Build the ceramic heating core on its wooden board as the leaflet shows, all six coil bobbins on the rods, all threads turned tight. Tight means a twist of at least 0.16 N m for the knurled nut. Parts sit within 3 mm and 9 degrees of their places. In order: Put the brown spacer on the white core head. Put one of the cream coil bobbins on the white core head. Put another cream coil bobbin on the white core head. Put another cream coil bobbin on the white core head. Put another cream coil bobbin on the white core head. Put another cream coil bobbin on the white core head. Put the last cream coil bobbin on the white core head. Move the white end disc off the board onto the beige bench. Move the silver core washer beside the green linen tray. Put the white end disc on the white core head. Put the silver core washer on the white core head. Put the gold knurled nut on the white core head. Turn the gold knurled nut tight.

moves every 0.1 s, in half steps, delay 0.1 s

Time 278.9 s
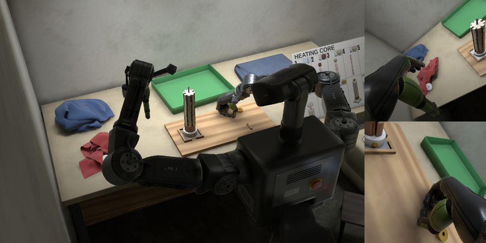C538 R535791628500600500417500555002t518530606i519552608m506543574r490540565l479539559e629733596 L456713544500600500537500407096t515512623i521394624m504394625r487393622l472396602e451695452

R503498500t500505500
Rt500505500
Rt500505500
Rt500505500
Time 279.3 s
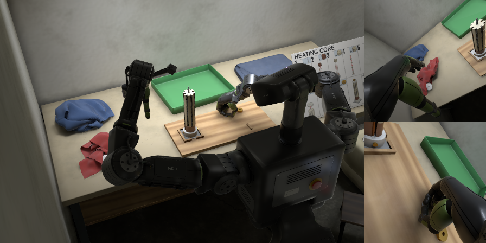C538 R535791628500600500417500555000t517537607i519551608m507543574r490540566l479539560e629733596 L456713544500600500537500407096t515512623i521394624m504394625r487393622l472396602e451695452

Rt500505500
Rt500502500
Rt500502498i500497498m500500499r500500499l500500499
Rt501503497i501496497m500500497r500500497l500500498
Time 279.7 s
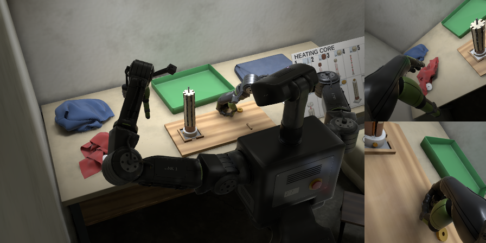C538 R535791628500600500417500555000t517540607i519552608m507543574r490540566l479539560e629733596 L456713544500600500537500407096t515512623i521394624m504394625r487393622l472396602e451695452

R503490500t501502498i501498498m500500498r500500498
R503478500t500495500i499507500
R501468498t500488501i498516500m500500502r500500502l500500501
R501462498t499487501i498517501l500500502
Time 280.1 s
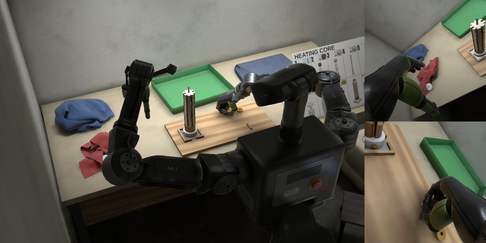C538 R536789628500600500417500555000t518539606i520552607m507543572r490540564l479539558e629732596 L456713544500600500537500407096t515512623i521394624m504394625r487393622l472396602e451695452

R503460500t500489501i498513500
R503464500t500493501e497476500
R501474498t500496500
Rt500498499
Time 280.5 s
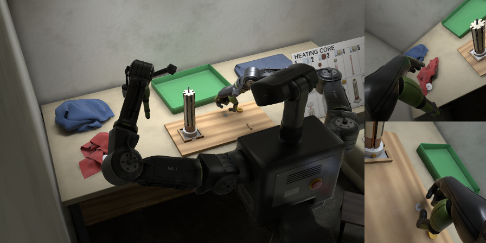C538 R535781628500600500417500555017t517525607i517570607m507543574r490540566l479539560e630727596 L456713544500600500537500407096t515512623i521394624m504394625r487393622l472396602e451695452

hold
hold
hold
R503514500
R503532500
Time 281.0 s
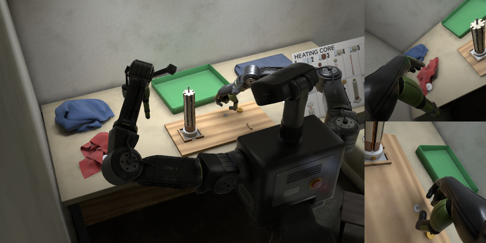C538 R535781628500600500417500555018t517524606i517570607m507543574r490540566l479539560e630728596 L456713544500600500537500407096t515512623i521394624m504394625r487393622l472396602e451695452

R502540501
R502536501
R503530500
R503518500
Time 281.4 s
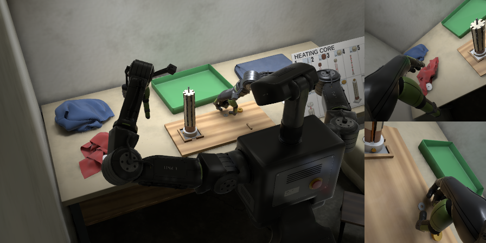C538 R535789628500600500417500555018t517524606i517570607m507543574r490540566l479539560e629732596 L456713544500600500537500407096t515512623i521394624m504394625r487393622l472396602e451695452

R503508500
hold
R501498498
hold
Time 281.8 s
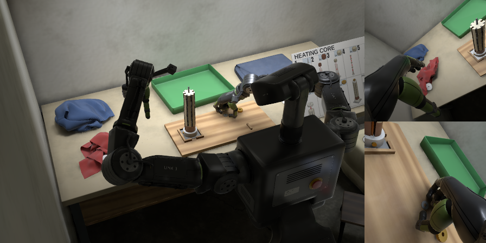C538 R535791629500600500417500555018t517524606i517570607m507543574r490540566l479539560e629733596 L456713543500600500537500407096t515512623i521394624m504394625r487393622l472396602e451695452

hold
hold
Rt500505500i500495500
hold
hold
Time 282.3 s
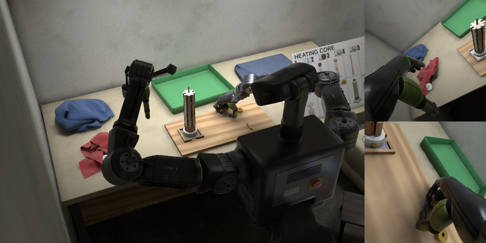C538 R535791628500600500417500555015t517526606i517568608m507543574r490540566l479539560e629733596 L456713544500600500537500407096t515512623i521394624m504394625r487393622l472396602e451695452

Ri500495500
Rt500501500i500495500
Rt500497500i501495500
Rt500496500i501495500
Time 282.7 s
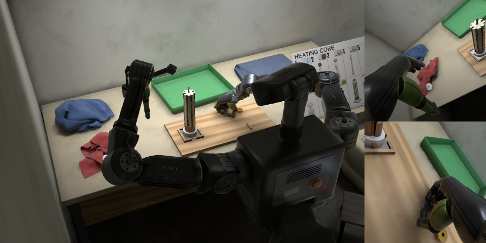C538 R535791628500600500417500555009t517528606i518562608m507543574r490540566l479539560e629733596 L456713544500600500537500407096t515512623i521394624m504394625r487393622l472396602e451695452

Ri501495500
Ri500495500
Ri500495500
Ri500495500
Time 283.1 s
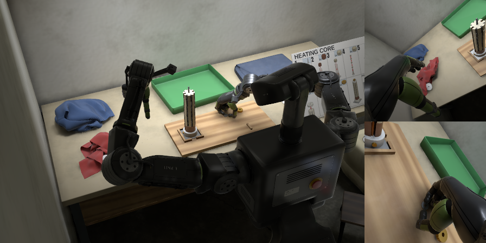C538 R535791628500600500417500555010t517525606i519556608m507543574r490540566l479539560e629733596 L456713544500600500537500407096t515512623i521394624m504394625r487393622l472396602e451695452

Ri501495500
Rt500503500i500499499m500500499l500500499
Rt500505500i500498500m499500500l500499500
Ri500499500l501500500
